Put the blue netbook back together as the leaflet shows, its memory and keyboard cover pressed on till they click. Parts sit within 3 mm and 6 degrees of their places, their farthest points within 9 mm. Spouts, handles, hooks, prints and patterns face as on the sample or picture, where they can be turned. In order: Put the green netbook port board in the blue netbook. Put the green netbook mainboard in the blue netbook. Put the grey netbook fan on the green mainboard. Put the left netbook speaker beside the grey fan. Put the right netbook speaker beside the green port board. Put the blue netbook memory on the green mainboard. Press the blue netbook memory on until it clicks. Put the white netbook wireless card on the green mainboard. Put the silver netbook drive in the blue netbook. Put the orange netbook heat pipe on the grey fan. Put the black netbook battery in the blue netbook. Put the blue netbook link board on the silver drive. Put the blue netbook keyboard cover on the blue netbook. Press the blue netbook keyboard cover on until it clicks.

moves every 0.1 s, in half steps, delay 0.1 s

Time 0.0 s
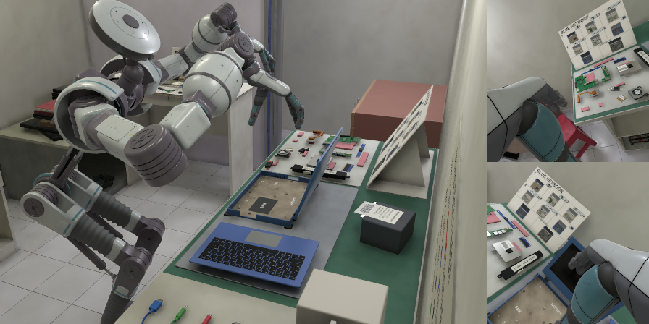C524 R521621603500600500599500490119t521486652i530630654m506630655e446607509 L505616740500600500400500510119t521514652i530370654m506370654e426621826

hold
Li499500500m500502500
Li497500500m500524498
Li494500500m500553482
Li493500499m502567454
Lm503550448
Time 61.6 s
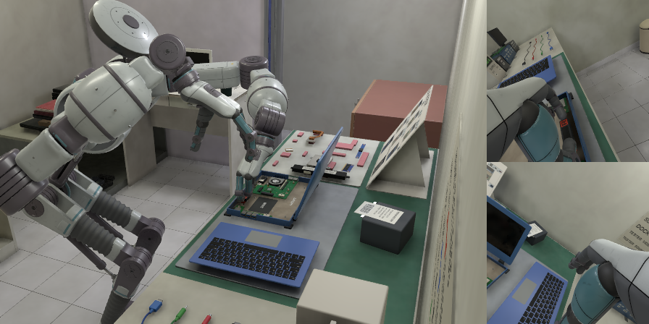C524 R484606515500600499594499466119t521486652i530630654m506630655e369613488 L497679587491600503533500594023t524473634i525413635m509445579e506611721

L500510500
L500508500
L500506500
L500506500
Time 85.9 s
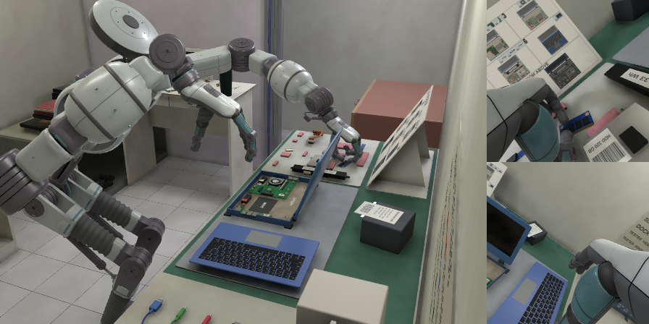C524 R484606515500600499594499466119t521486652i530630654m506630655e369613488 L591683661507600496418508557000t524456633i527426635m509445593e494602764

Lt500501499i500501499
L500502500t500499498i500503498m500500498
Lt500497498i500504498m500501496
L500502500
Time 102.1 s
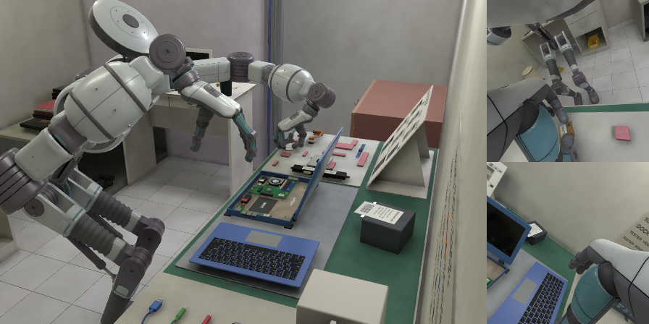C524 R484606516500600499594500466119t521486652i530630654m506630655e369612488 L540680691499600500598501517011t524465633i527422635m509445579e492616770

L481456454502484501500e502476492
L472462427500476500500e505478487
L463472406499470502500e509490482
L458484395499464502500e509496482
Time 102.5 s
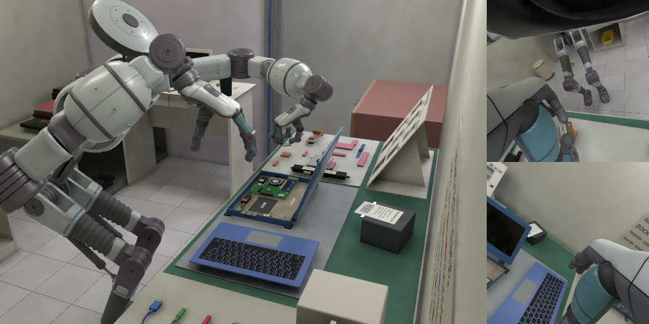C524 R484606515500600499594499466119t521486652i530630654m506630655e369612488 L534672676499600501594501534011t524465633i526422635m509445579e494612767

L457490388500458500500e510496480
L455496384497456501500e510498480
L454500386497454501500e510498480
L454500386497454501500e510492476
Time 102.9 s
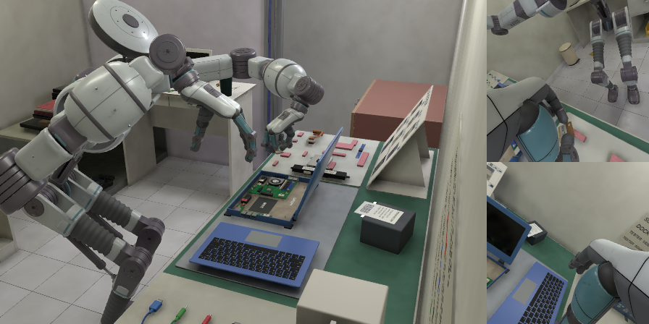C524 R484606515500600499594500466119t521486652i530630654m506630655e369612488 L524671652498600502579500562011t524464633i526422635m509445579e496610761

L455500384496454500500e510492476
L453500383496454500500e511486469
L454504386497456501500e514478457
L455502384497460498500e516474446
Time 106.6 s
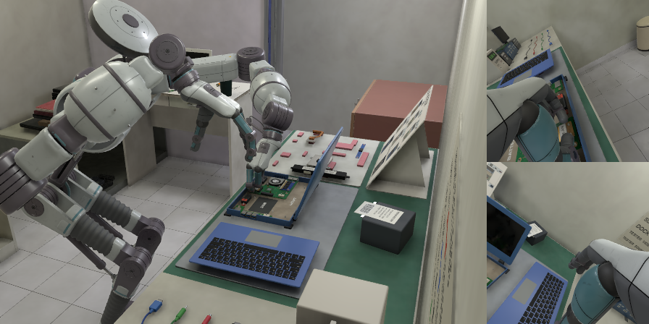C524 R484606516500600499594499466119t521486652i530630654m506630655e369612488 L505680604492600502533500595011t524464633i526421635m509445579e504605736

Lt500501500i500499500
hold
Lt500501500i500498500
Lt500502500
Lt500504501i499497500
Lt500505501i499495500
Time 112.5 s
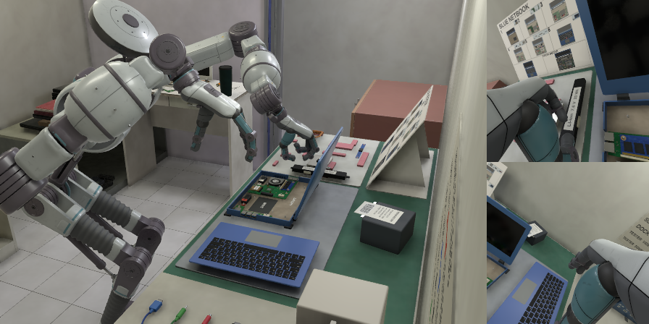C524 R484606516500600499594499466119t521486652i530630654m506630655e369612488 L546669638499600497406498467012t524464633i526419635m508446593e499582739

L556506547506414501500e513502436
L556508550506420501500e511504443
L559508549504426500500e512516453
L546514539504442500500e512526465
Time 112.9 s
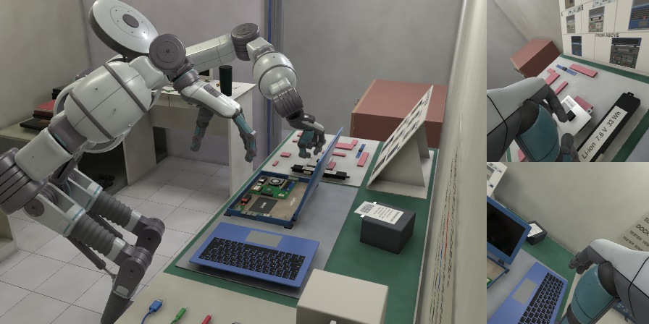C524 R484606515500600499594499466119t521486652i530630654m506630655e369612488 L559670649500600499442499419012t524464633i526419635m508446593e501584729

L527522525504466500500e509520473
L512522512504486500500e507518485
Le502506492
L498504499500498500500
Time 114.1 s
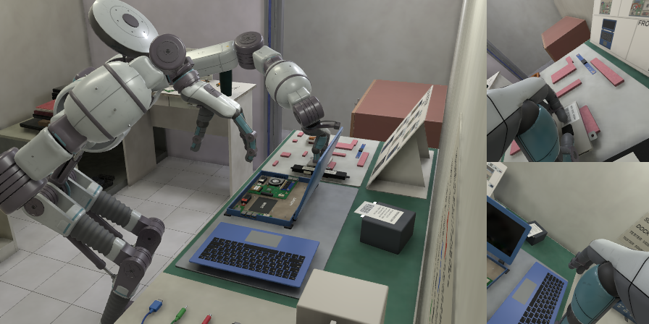C524 R484606515500600499594499466119t521486652i530630654m506630655e369612488 L565677654500600500463500407012t524464633i526419635m508446593e503590725

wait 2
L500502500
hold
L500504500
Lt500499500i500501500
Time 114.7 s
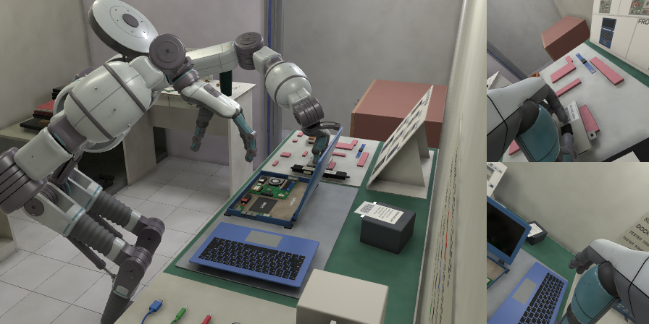C524 R484606515500600499594499466119t521486652i530630654m506630655e369612488 L565678654500600500463500407012t524464633i526419635m508446593e503590725

Lt500495500i501504500
hold
Li501505500
Li500504500
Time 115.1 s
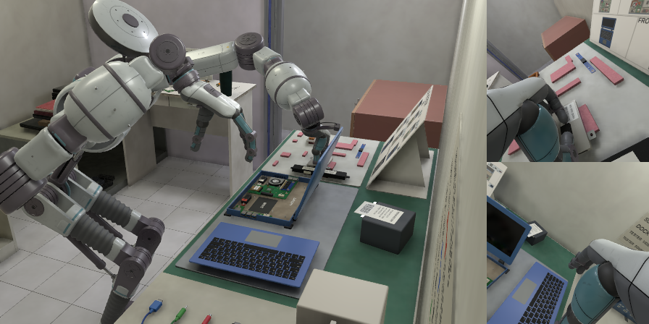C524 R484606515500600499594499466119t521486652i530630654m506630655e369612488 L565678654500600500463500407006t524460633i527422635m508446593e503590724

Lt500499500i500504500
Lt500502500i500501500
L500502500t500499499i500502499m501500498
L500504500m501500497
Lt500496499i500504499m500500496
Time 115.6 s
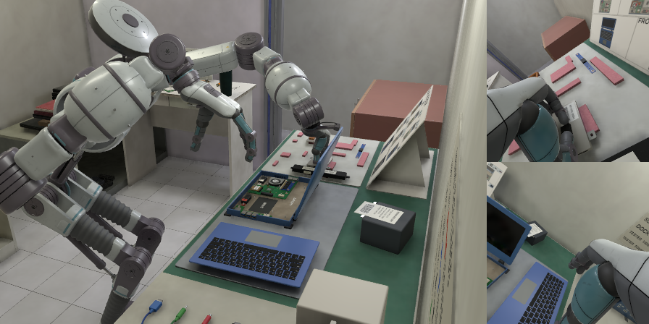C524 R484606516500600499594499466119t521486652i530630654m506630655e369612488 L565678654500600500463500407005t524461633i527425635m509446592e503590724

Lm500500497
Lm500500497
Li501504498
Lt501496499i501505498m500500498
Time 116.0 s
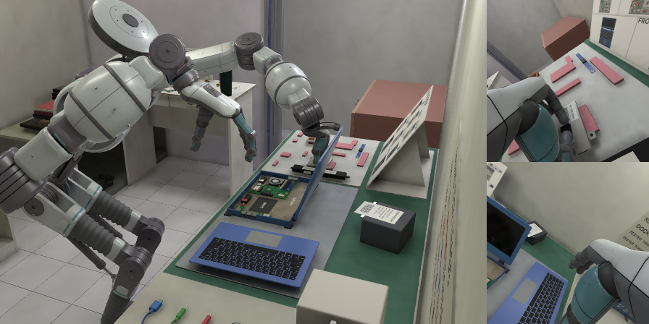C524 R484606516500600499594499466119t521486652i530630654m506630655e369612488 L565678654500600500463500407004t524460633i527425635m509446586e503590724

hold
Lt501495498i501506497m500499497
Lt500493498i501507497
L500500500
L500486500t501492497m500500498
L498468496500504500500t501492497i502509496m500500498
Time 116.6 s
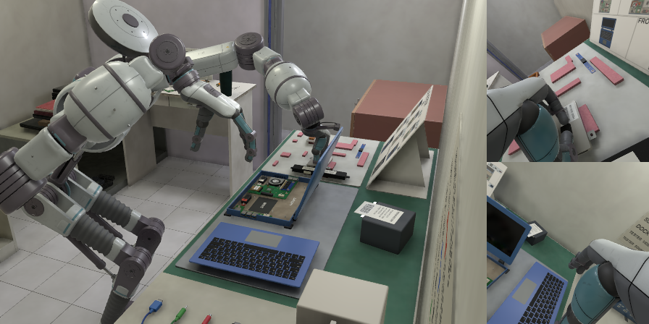C524 R484606515500600499594500466119t521486652i530630654m506630655e369612488 L565677654500600500463500407004t524460633i527425636m509445584e503590725

L485458482500520500500t501491496m500500497
L471460464500538500500t501490496i502510495
L458470442500560500500e488464512
L448482427500578500500m500499498e488466516
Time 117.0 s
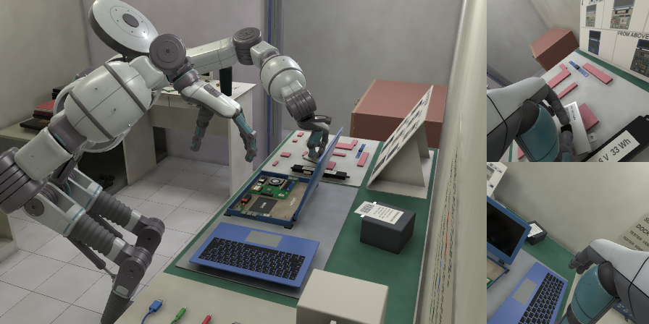C524 R484606516500600499594499466119t521486652i530630654m506630655e369612488 L559669646500600500438500421004t524460633i527426636m509445581e501584727

L445488425500586500500e488472523
L447492429497588501500e490484532
L450496432497588501500e492494537
L451498433497588501500e493500538
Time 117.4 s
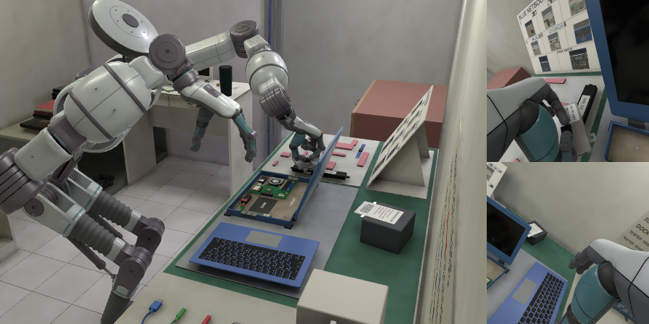C524 R484606515500600499594499466119t521486652i530630654m506630655e369612488 L548668630500600501403500475005t524460634i527426636m509444579e499579732

L453498434497588501500e495508539
L454498437497590501500e498518538
L454502440496590502500e500524531
L457500439496588502500e502522520
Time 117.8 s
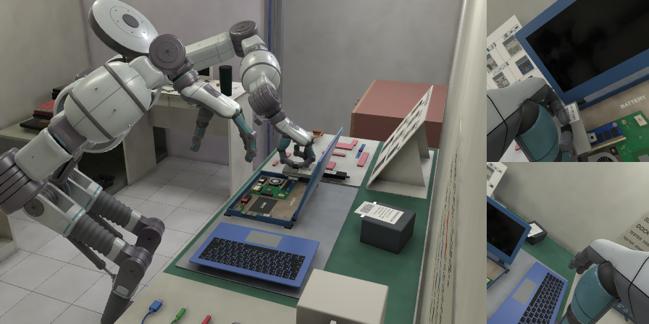C524 R484606515500600499594499466119t521486652i530630654m506630655e369612488 L537668616500600502409499541005t524460634i527426636m509444579e499581738

L457500439496586502500e504520509
L458498438496584502500e505512496
L459500440496578502500e509516482
L461502444496572502500e513532478
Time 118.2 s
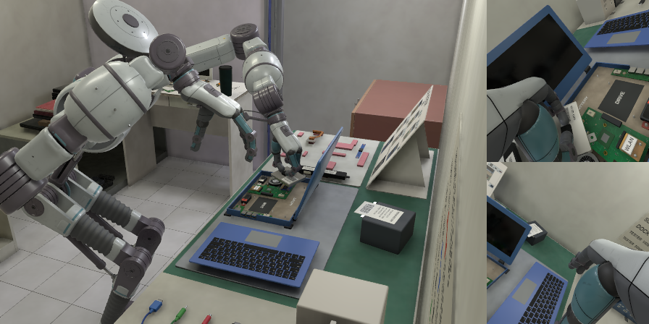C524 R484606515500600499594499466119t521486652i530630654m506630655e369612488 L528667603500600502450499586005t524460634i527426636m509444579e500584736

L463504445496570502500
L461504441496570502500
L458506438499570502500
L455512436499566502500e520574432
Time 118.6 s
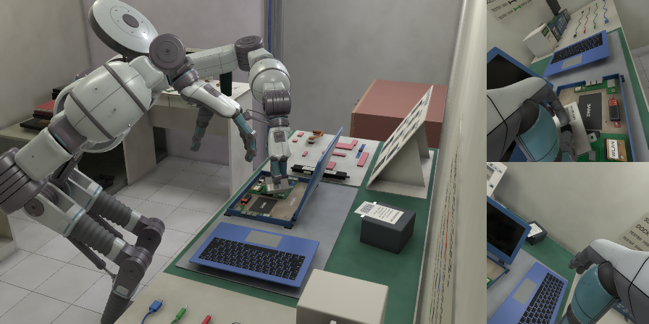C524 R484606516500600499594499466119t521486652i530630654m506630655e369612488 L519668591500600501500499600005t524460634i527426636m509444579e504598728

L453518434499560502500
L467522454499540502500
L486528480499518502500
L499518497500506500500
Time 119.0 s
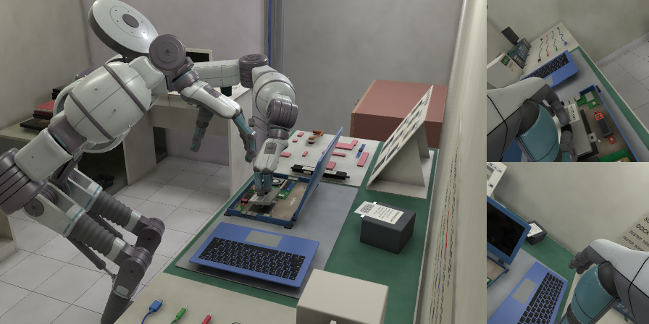C524 R484606515500600499594499466119t521486652i530630654m506630655e369612488 L512673581499600500531500595005t524460634i527426636m509444579e506610716

L499508502
hold
Lt502489495m500500499
hold
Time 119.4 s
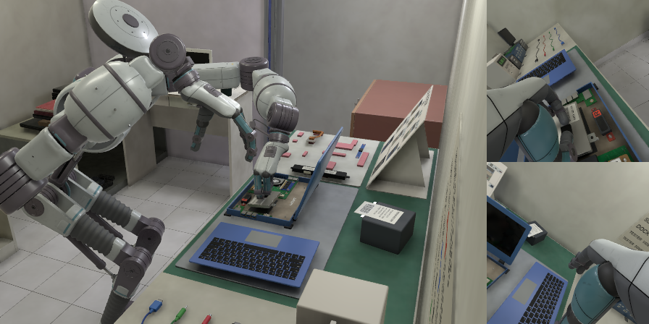C524 R484606515500600499594499466119t521486652i530630654m506630655e369612488 L512674581499600501532500595005t524460634i527426636m509444579e506610716

L499498502503498511500
L498500503508496521500
L499504502509496517500e500506484
L500510500505498508500
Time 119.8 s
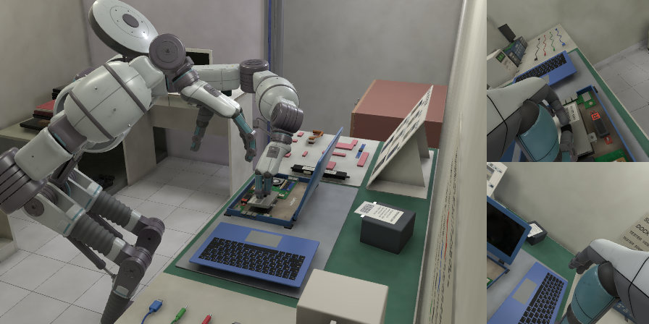C524 R484606516500600499594499466119t521486652i530630654m506630655e369612488 L511674582489599505530499596005t524460634i527426636m509444578e507612713

L499510502
L499512502
L502512501
L501512498
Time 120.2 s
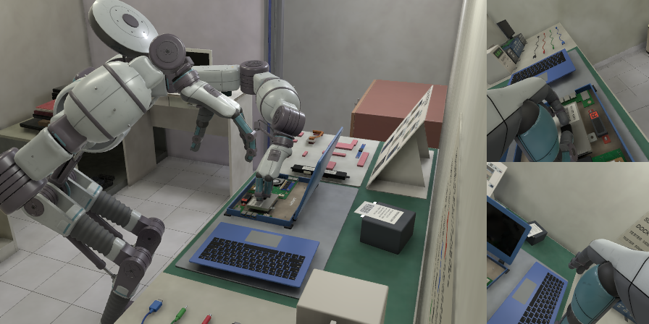C524 R484606516500600499594499466119t521486652i530630654m506630655e369612488 L511677582488599505529498596005t524460634i527426636m509444578e507614713

L501510498
L500508500
L500506500
L500506500
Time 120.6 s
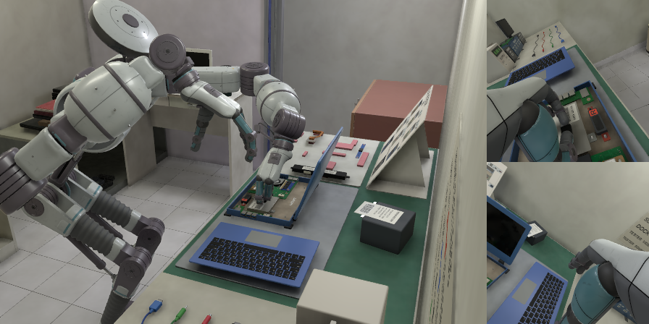C524 R484606515500600499594499466119t521486652i530630654m506630655e369612488 L511679582488599505529498596005t524460633i527426636m509444578e507615713

L500506500
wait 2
L500504500t502493497i501507497
L500500500t500498499i500502499
Lt500501500i500499500
L500498500
L500486500t500501500i500498500e500486500
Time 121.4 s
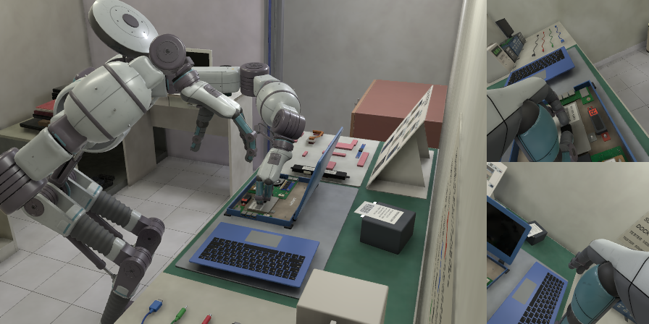C524 R484606515500600499594499466119t521486652i530630654m506630655e369612488 L511679582488599505529498596006t524460633i527425636m509444578e507615713

L501474503t500501500i500498500m500501504e500480504
L508466521t500504500i499495500m500501507e499480521
L517466545m500500507e498484543
L532470575498500499500m500500508e496490570
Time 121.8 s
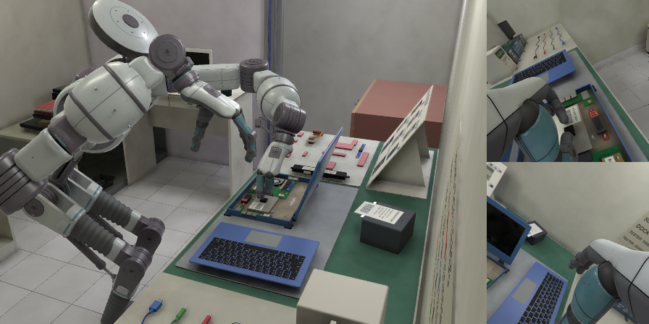C524 R484606515500600499594499466119t521486652i530630654m506630655e369612488 L513672586489599505529498596010t524463633i526421636m509445584e506611718

L541480599m500500507e492496586
L547490612499500497500m500501506e488504598
L548494615e484502593
L548496615499502497500e480506591
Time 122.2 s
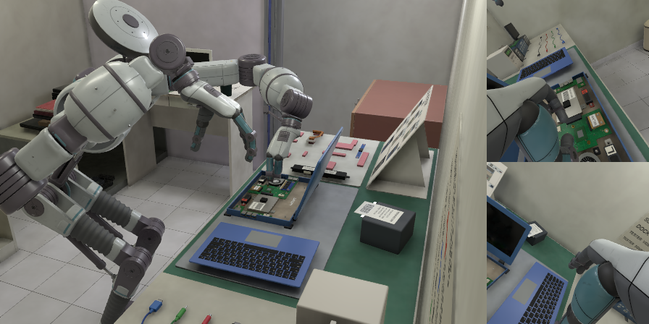C524 R484606516500600499594499466119t521486652i530630654m506630655e369612488 L523669609491599504529499596012t524465633i526420636m509446592e504611738

L548496615m500500501e477508589
L548502615501500498500e475510581
L548500615499500497500e473504577
L548500615499502497500e471508576
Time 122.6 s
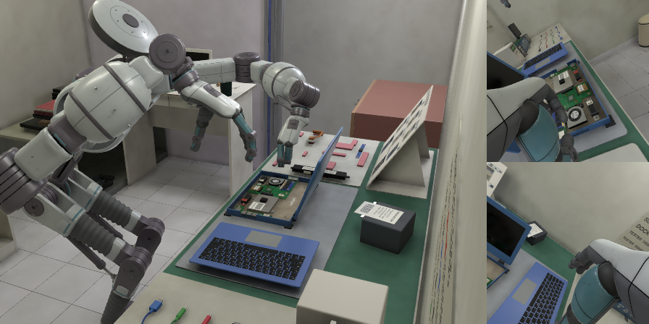C524 R484606515500600499594499466119t521486652i530630654m506630655e369612488 L533669634493600502530500595012t524465633i526420636m509446593e498613757

L546502614500502496500e470508569
L549500613e469504563
L548496615501500498500e470502557
L545502616501500498500e470506554
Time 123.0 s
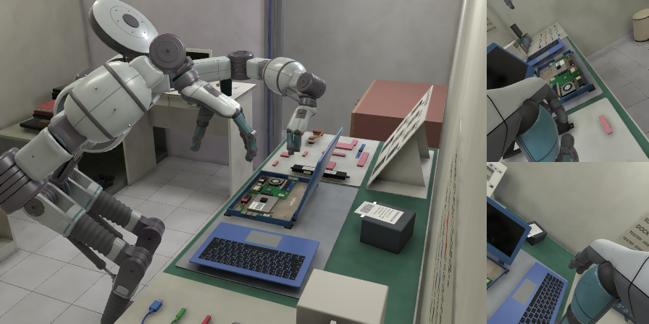C524 R484606515500600499594499466119t521486652i530630654m506630655e369612488 L544669660495600502530500595012t524465633i526420636m509446593e491615772

L548498615500500496500e470504550
L548500615500500496500e470504545
L546502614e476504537
L547502612499502497500e480502530
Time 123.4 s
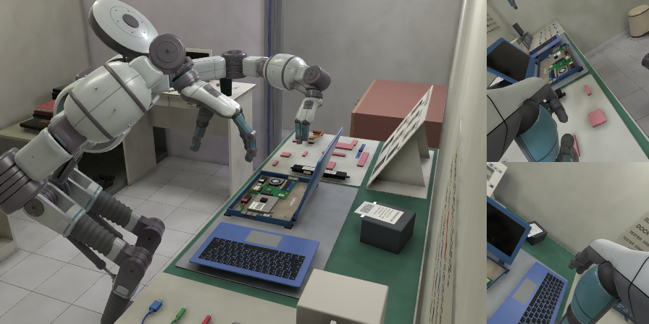C524 R484606516500600499594499466119t521486652i530630654m506630655e369612488 L554669685498600501531500595012t524465633i526420636m509446593e484616782

L548504610e479504527
L543508600501500498500e483504520
L536514584e486504515
L522518553
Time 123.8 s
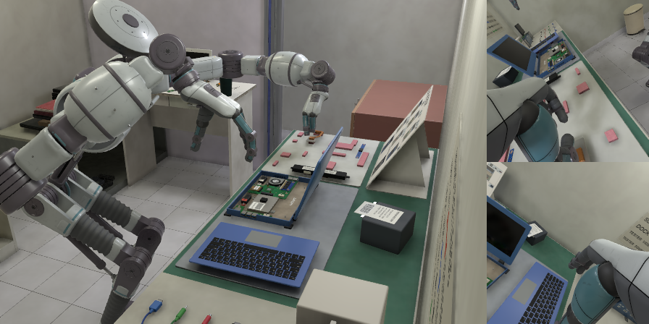C524 R484606516500600499594499466119t521486652i530630654m506630655e369612488 L563670706499600499531501595012t524465633i526420636m509446593e481617787

L511520525503500499500
hold
L502504501501500498500
hold
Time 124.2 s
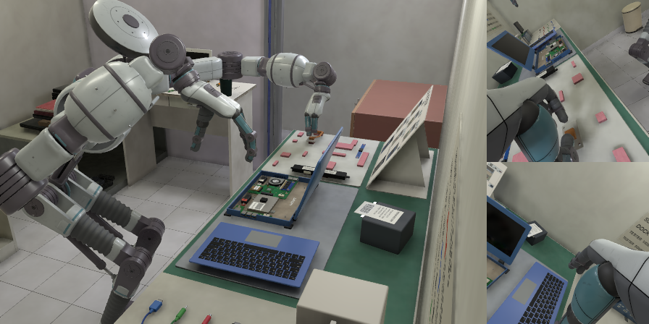C524 R484606515500600499594499466119t521486652i530630654m506630655e369612488 L565673710500600500531500595012t524465633i526420636m509446593e481618788

L500500500
L501502498
L501512498
L504524498
L503524499
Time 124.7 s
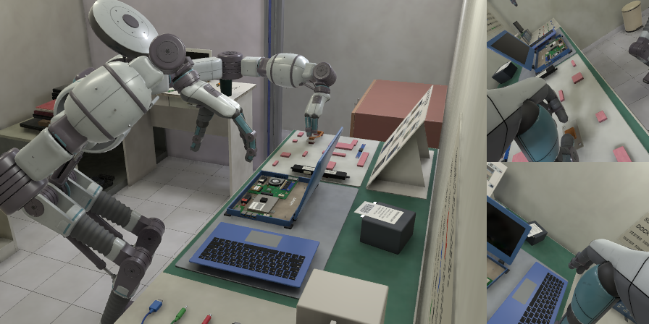C524 R484606515500600499594499466119t521486652i530630654m506630655e369612488 L565675710500600500531500595012t524465633i526420636m509446593e481619787

L501518498
hold
hold
hold
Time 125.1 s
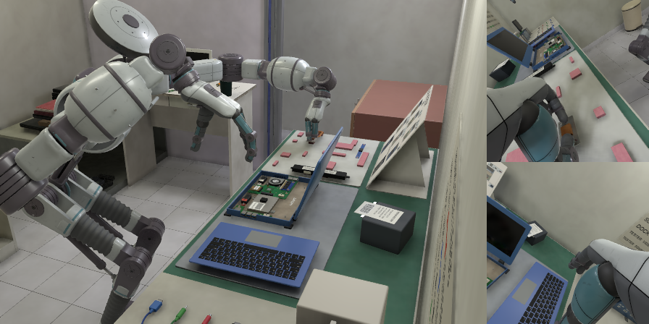C524 R484606516500600499594499466119t521486652i530630654m506630655e369612488 L565678709500600500531500595012t524465633i526420636m509446593e481621787

hold
hold
L500502500
hold
L500504500
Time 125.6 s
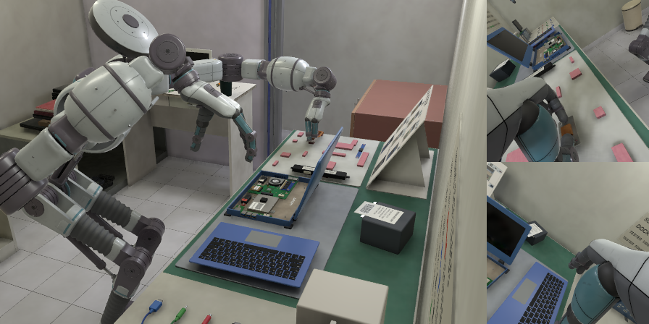C524 R484606515500600499594499466119t521486652i530630654m506630655e369612488 L565678709500600500531500595012t524465633i526420636m509446593e481621787

Lt500498500i500502500
Lt500495500i500506500
hold
Li501506499
L500502500t501502500i501506499
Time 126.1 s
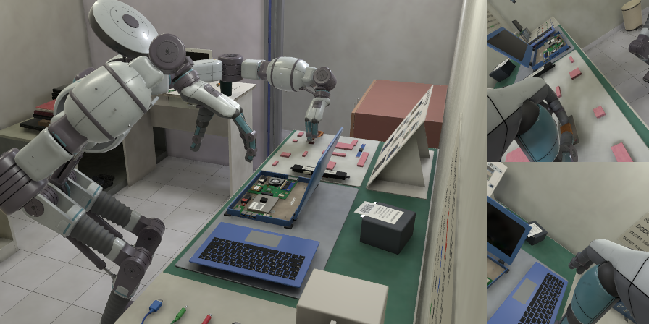C524 R484606516500600499594499466119t521486652i530630654m506630655e369612488 L565678709500600500531500595005t524461633i526425636m509446593e481621787

Lt501500499i501504498m500500499
Lm500500497
Lt500496499i500503498m500500496
Lm500500496
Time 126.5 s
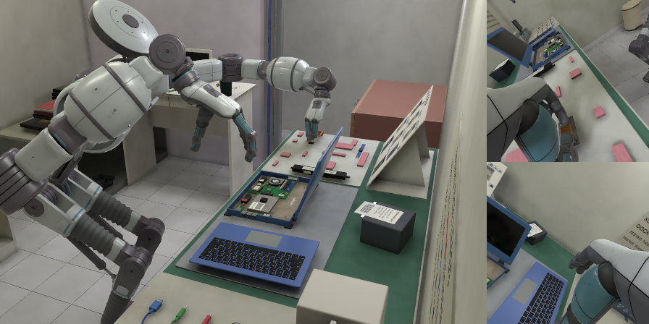C524 R484606515500600499594499466119t521486652i530630654m506630655e369612488 L565678709500600500531500595006t524462632i527427635m509445590e481621787

hold
hold
L500486500
L499470497
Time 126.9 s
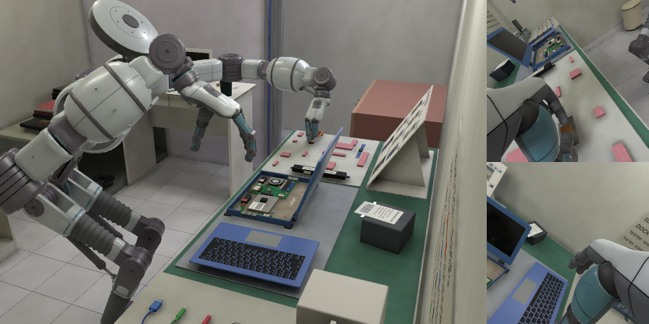C524 R484606515500600499594499466119t521486652i530630654m506630655e369612488 L565678709500600500531500595005t524462633i527427635m509445588e481621787

L493456484t501496499i501504499m500500499
L485452467e501476498
L472458439503500499500t501494498i501505499m500500498e508476491
L460470411t501493498i501506498m500500498e511482486
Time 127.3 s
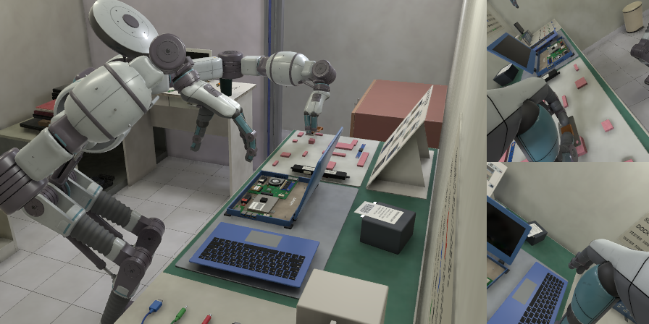C524 R484606516500600499594499466119t521486652i530630654m506630655e369612488 L562668702500600501531499595005t524462633i527427636m509445587e482616786

L452482394t501492497i501507497m500500497e513488482
L449490390501502498500e516490477
L450494389t501490496i501508496m500500498e520492470
L449498387e524492463
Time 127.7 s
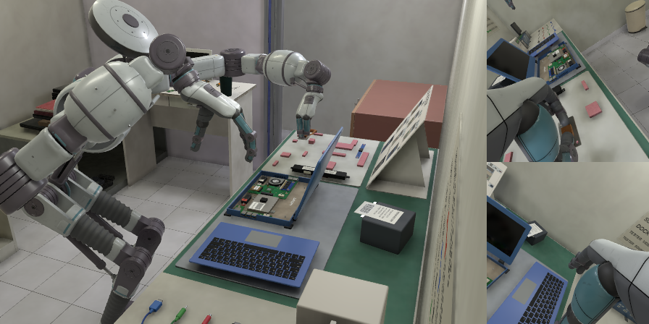C524 R484606516500600499594500466119t521486652i530630654m506630655e369612488 L551665679502600503532497595005t524462634i527427636m509445584e485614781

L449500387503500499500t501489496i501509496m500499498e528492456
L449500387e528490454
L449500387t502488494i502510495m500499497e529490448
L449498387501502498500e531488441
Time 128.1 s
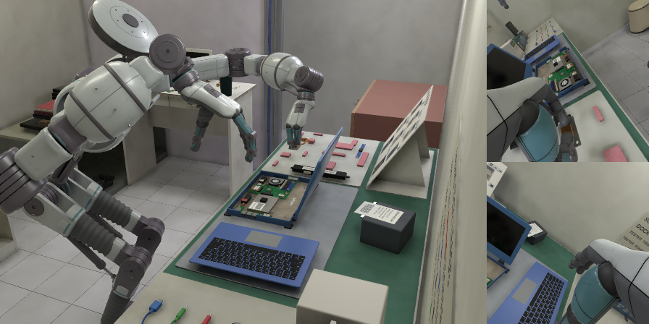C524 R484606515500600499594500466119t521486652i530630654m506630655e369611488 L540665654502600505532495595005t524461634i527427636m509444582e492611770

L449502387e533490433
L449502387501500498500e530492434
L449500387e529486429
L449502387501500498500t502487494i502511494m500500499e527490423
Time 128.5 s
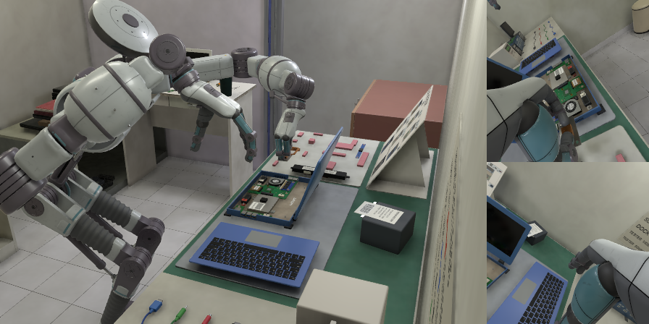C524 R484606515500600499594500466119t521486652i530630654m506630655e369612488 L528666630503600506532493594005t524461634i527427636m509444580e499608755

L450504389e526488413
L450510393e523490416
L459516410e517498429
L470524433498502499500e512508444
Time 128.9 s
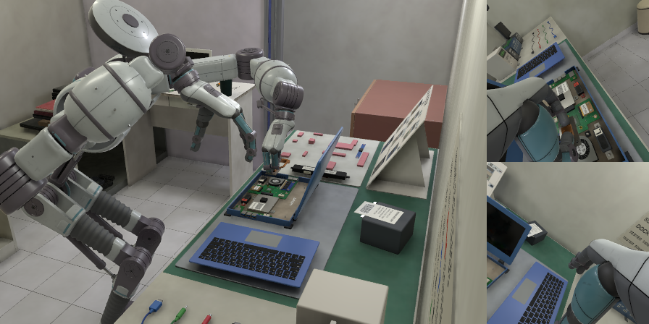C524 R484606515500600499594500466119t521486652i530630654m506630655e369612488 L518668607504600508532492594005t524461634i527427636m509444579e504606736

L486526466
L496526491500500500500
L501516503
L501504503498500499500
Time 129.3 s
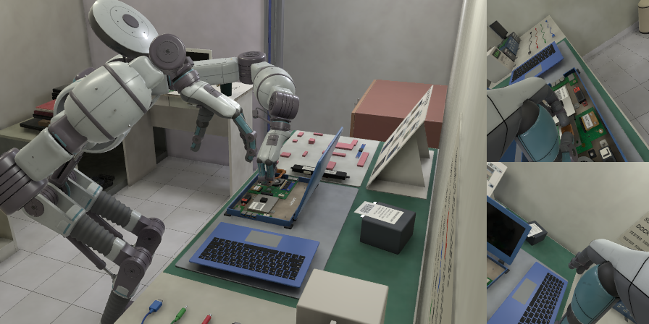C524 R484606516500600499594499466119t521486652i530630654m506630655e369612488 L516673603504600508533492594005t524461634i527427636m509444579e505609732

hold
hold
L500502500
L501506498500498500500
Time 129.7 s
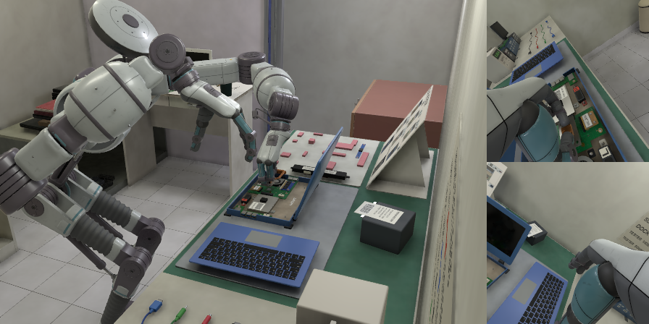C524 R484606515500600499594499466119t521486652i530630654m506630655e369612488 L516673603504600507533492594005t524461634i527427636m509444579e505609733

L503510499
L502510501499498502500
L500510500
L500510500499498502500
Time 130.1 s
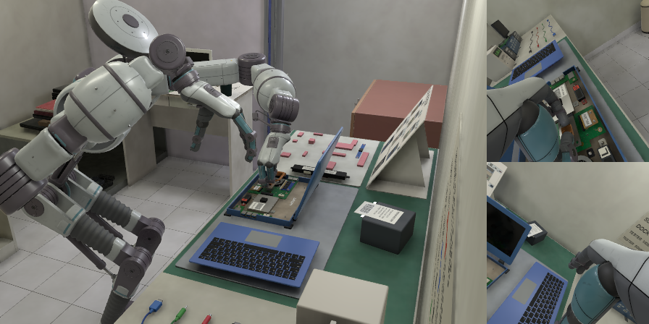C524 R484606515500600499594499466119t521486652i530630654m506630655e369612488 L516675602503600506532493595005t524461634i527427636m509444579e505610733

L500510500
L502508501
L500508500
L500510500
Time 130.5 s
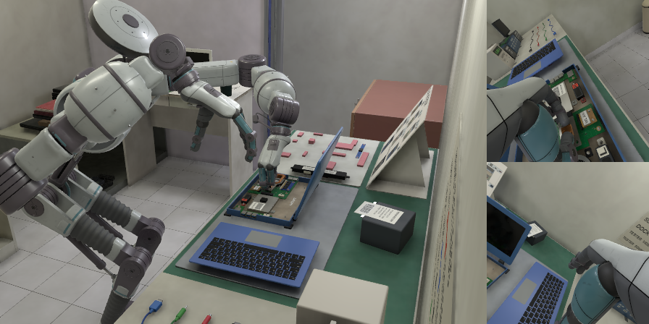C524 R484606515500600499594499466119t521486652i530630654m506630655e369612488 L516677603503600506531493595005t524461634i527427636m509444579e505612733

L500508500
L500506500
L500506500e500492496
Le500492496
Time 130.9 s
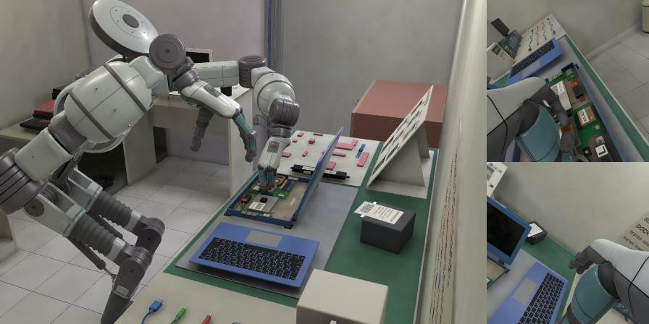C524 R484606516500600499594499466119t521486652i530630654m506630655e369612488 L516679603503600506531493595005t524461634i527427636m509444579e505612733

L500502500
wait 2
Lt501492496i501507497
Lt500498499i500502499
Lt500501500i500499500
hold
Lt500502500i500498500
Li500498500
